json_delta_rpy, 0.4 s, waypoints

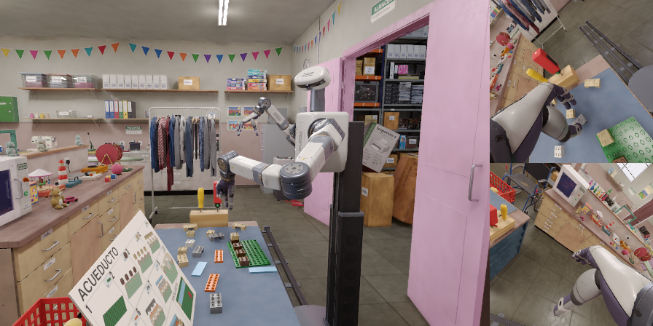R 339 -477 451, 0 0 -100, 100 0 0, 96, tips 15 -12 123, 21 106 124, 4 106 125, -13 107 122, -28 104 102. L 467 142 167, -2 8 -100, -14 99 9, 38, tips 15 -20 124, 24 -74 125, 6 -73 125, -10 -41 66, -21 -39 60. Base. Camera 491 1399 522, -7 -99 -13, -100 7 0

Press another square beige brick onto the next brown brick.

{"right": {"position": {"x": 0.0, "y": -0.2, "z": -0.1}}, "left": {"position": {"x": 37.7, "y": -46.1, "z": 3.9}, "rotation": {"roll": -2.4, "pitch": -8.1, "yaw": 21.1}, "thumb": {"thumb_x": 0.1, "thumb_y": -0.1, "thumb_z": 0.0}, "index": {"index_x": 0.0, "index_y": -0.4, "index_z": 0.0}, "middle": {"middle_x": -0.1, "middle_y": -0.4, "middle_z": 0.0}, "ring": {"ring_x": 0.0, "ring_y": 0.0, "ring_z": 0.1}, "little": {"little_x": 0.1, "little_y": 0.0, "little_z": -0.1}}, "base": {"forward": 0.0, "left": 0.1, "turn_left": 0.0}}
